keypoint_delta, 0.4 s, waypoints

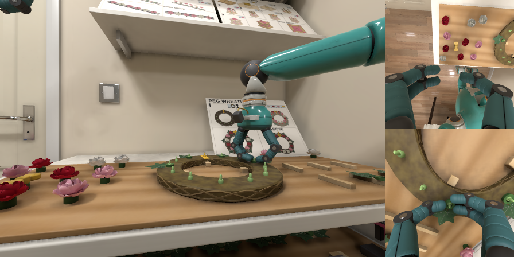R 163 89 388, -1 100 -1, -65 0 76, 9, tips 0 -15 130, 12 9 130, -12 13 131. L -343 -199 243, 0 100 0, 99 0 16, 32, tips 0 25 130, 12 -24 131, -12 -24 131. Base. Head -9 0. Camera 980, 0 0 100, 100 0 0

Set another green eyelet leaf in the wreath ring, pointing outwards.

R500500500503501496496501504t500497500i500503500m500503500 L500500500504500501496500499t500500500i500500500m500500500
